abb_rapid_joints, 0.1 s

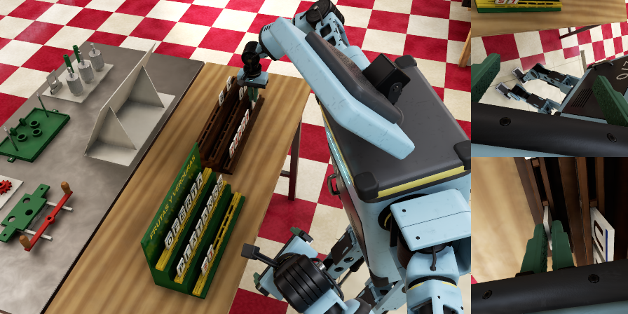R joints 69 103 -93 86 -77 53 -85, 208 -702 67, 0 0 -100, 89 -45 0, 7. L joints 94 76 -51 129 -50 75 -170, 320 211 414, 3 -70 -71, -74 -49 46, 110. Torso joints 489. Base. Camera 448 701 1253, -7 -68 -73, -99 16 -4
T_ROB_R: MoveAbsJ [68.7,103.2,-93.5,85.8,-77.0,53.0,-85.4], vmax, fine, tool0;
T_ROB_R: g_MoveTo 7.4;
T_ROB_L: MoveAbsJ [94.2,75.8,-51.3,128.6,-50.4,75.3,-169.7], vmax, fine, tool0;
T_ROB_L: g_MoveTo 110.0;
Set_torso [488.8];
Set_base [0.0,0.0,0.0];

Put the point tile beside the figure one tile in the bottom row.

T_ROB_R: MoveAbsJ [68.6,103.0,-93.6,85.7,-76.9,52.8,-85.4], vmax, fine, tool0;
T_ROB_R: g_MoveTo 0.0;
Set_base [-0.1,-0.1,0.0];
